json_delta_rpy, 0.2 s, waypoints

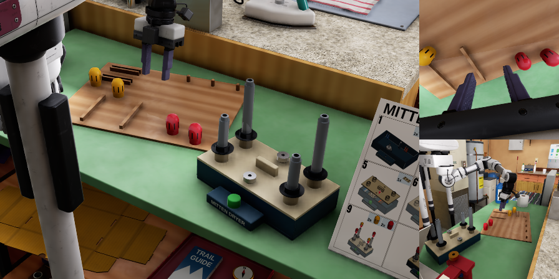R 690 25 122, -20 1 -98, -7 -100 1, 45. Base. Camera -363 -627 768, 75 36 -56, 45 -90 2

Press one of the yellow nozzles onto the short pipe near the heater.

{"arm": {"position": {"x": 12.3, "y": 51.7, "z": -3.6}, "rotation": {"roll": 0.0, "pitch": -5.3, "yaw": 0.0}}, "base": {"forward": -0.1, "left": 0.0, "turn_left": 0.0}}
